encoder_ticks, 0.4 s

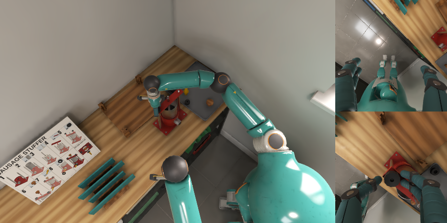R joints 116 77 -91 65 -72 94 -83, 564 -427 1050, 0 0 -100, 9 -100 0, 40, tips 0 -29 146, 12 28 147, -12 28 147. L joints 137 33 -68 67 -64 112 -17, 439 -30 1227, 0 0 -100, 0 -100 0, 126, tips 0 75 145, 12 -74 147, -12 -74 147. Torso joints 442. Base. Camera 413 115 2076, 8 -46 -88, -100 -7 -6
3364,2927,1013,2792,1225,3123,1104,40,0,-29,146,12,28,147,-12,28,147,3612,2426,1275,2815,1325,3319,1849,126,0,75,145,12,-74,147,-12,-74,147,442,0,0,2048

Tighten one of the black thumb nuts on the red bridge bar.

3345,2928,1045,2793,1208,3135,483,34,0,-25,146,12,25,147,-12,24,147,3612,2426,1275,2815,1325,3319,1849,126,0,75,145,12,-74,147,-12,-74,147,442,0,0,2048
